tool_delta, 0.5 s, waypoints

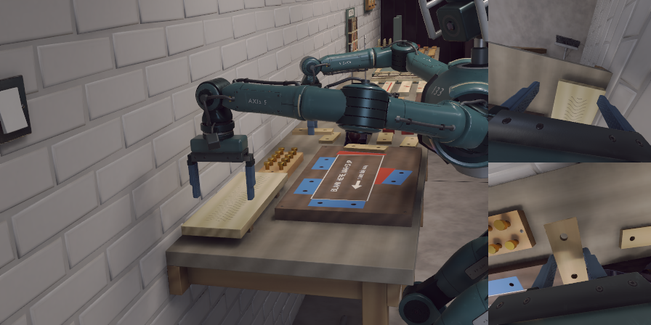R 198 441 1956, 1 100 1, 29 -1 96, 49. L -70 397 1211, 1 100 1, -95 0 30, 110. Base. Camera 523, -2 27 96, 100 6 0

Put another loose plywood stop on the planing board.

R445300502500500501489 L500500500 B500500500
